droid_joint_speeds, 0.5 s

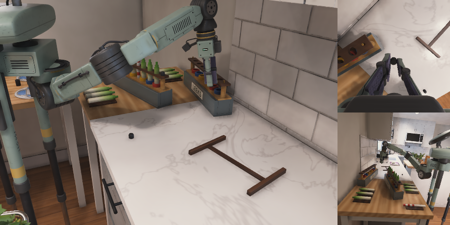R joints 45 116 -75 78 -74 104 -125, 791 -25 168, 15 -5 -99, -29 -96 0, 16. Torso joints 611. Base. Camera 606 -991 512, 3 90 -44, 100 -3 1

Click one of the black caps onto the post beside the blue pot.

[-0.60, 0.02, -0.16, -0.76, -0.11, 0.10, -0.65, 0.93, 0.000, 0.000, 0.000, 0.000]
